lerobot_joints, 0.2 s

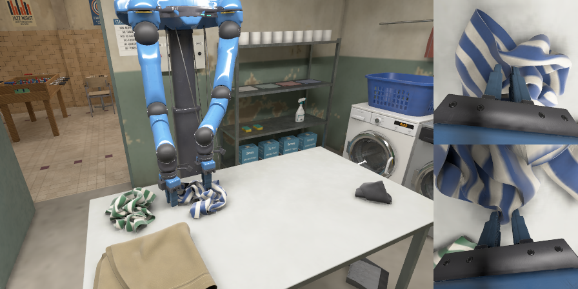R joints 6 13 69 0 -82 68, 506 -262 852, 0 0 -100, 96 28 0, 24. L joints -37 32 47 0 -79 -50, 498 -103 890, 0 0 -100, 100 4 0, 18. Torso joints 837. Base. Camera 1393 -414 1476, -85 35 -39, 39 92 -3
{"right_j1.pos": 6.3, "right_j2.pos": 13.2, "right_j3.pos": 68.8, "right_j4.pos": 0.1, "right_j5.pos": -82.0, "right_j6.pos": 67.5, "right_grip.pos": 25, "left_j1.pos": -37.3, "left_j2.pos": 31.7, "left_j3.pos": 47.1, "left_j4.pos": -0.1, "left_j5.pos": -78.9, "left_j6.pos": -50.4, "left_grip.pos": 19, "t1.pos": 836.9, "forward.pos": 0.0, "left.pos": 0.0, "turn_left.pos": 0.0}

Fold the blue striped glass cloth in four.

{"right_j1.pos": 6.2, "right_j2.pos": 13.2, "right_j3.pos": 68.8, "right_j4.pos": 0.1, "right_j5.pos": -82.0, "right_j6.pos": 67.6, "right_grip.pos": 17, "left_j1.pos": -37.5, "left_j2.pos": 31.4, "left_j3.pos": 47.6, "left_j4.pos": -0.1, "left_j5.pos": -79.0, "left_j6.pos": -50.3, "left_grip.pos": 13, "t1.pos": 836.9, "forward.pos": 0.1, "left.pos": 0.2, "turn_left.pos": 0.0}
